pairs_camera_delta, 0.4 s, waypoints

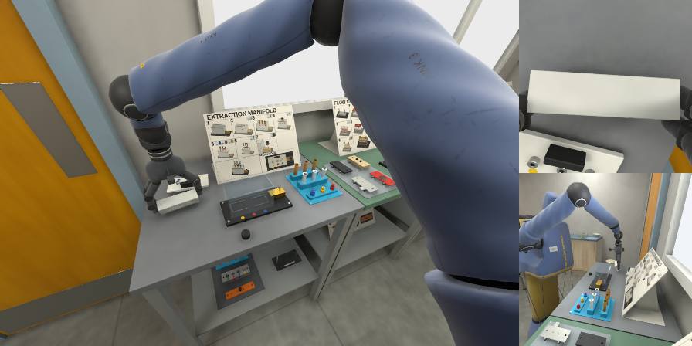R -293 88 623, -4 78 63, -87 28 -41, 125, tips 0 -76 176, 15 72 178, -15 71 178. Base. Head -1 34. Camera 1378, 0 -82 -57

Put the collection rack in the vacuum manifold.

position x=+2 y=+1 z=-3 rotation rx=+15.0 ry=-4.8 rz=+7.1 grip=-15 thumb thumb_x=+0 thumb_y=+13 thumb_z=+2 index index_x=+0 index_y=-11 index_z=+1 middle middle_x=+0 middle_y=-12 middle_z=+1 | base forward=+0 left=+0 turn_left=+0.0 | head pan=+0.1 tilt=+0.0
